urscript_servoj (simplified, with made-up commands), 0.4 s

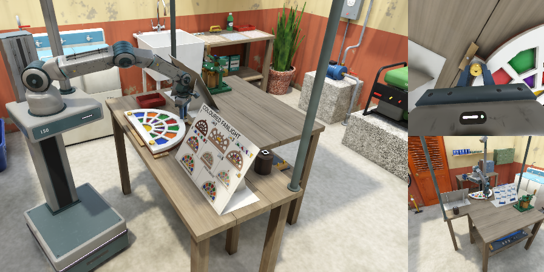R joints -55 73 28 59 -34 56 63, 317 616 52, 1 0 -100, 37 -93 1, 27. Torso joints 615. Base. Camera 1473 -387 870, -60 61 -53, 70 71 3
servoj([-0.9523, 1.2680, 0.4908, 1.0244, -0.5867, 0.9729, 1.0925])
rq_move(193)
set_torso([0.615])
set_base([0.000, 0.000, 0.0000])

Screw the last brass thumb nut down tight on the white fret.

servoj([-1.0307, 1.2375, 0.3239, 1.0201, -0.3946, 0.9314, 1.9366])
rq_move(163)
set_base([0.000, 0.000, 0.0006])
